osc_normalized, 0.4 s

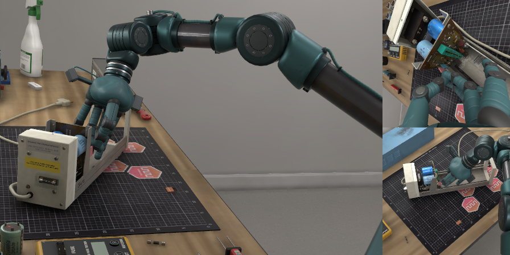R 261 -666 92, 58 13 -81, -49 -74 -47, 0, tips 0 -2 142, 35 78 145, 12 -2 143, -12 3 145, -35 78 145. Camera 1244 1 521, -86 -40 -30, -45 89 11

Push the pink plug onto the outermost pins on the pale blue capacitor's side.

[0.016, -0.003, -0.011, 0.000, 0.000, 0.000, 1.00, 0.000, 0.005, -0.003, 0.000, 0.000, 0.000, 0.000, -0.009, -0.005, 0.000, -0.009, -0.005, 0.000, 0.000, 0.000]
